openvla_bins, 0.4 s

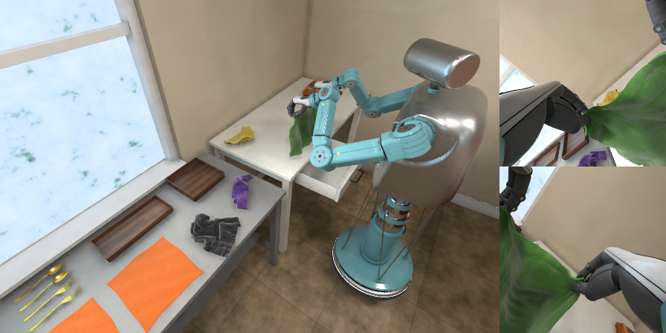R 348 -362 1400, -24 59 77, -77 -60 21, 0, tips 16 42 123, 22 52 126, 3 49 124. L 222 -256 1283, -23 60 77, 77 59 -23, 0, tips 16 -45 122, 21 -56 125, 3 -54 123. Base. Camera 1759, -4 -76 -65

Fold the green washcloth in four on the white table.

128 119 126 128 130 127 0 128 128 128 128 128 128 128 128 128 130 123 124 129 127 128 0 128 128 128 128 128 128 128 128 128 128 128 128
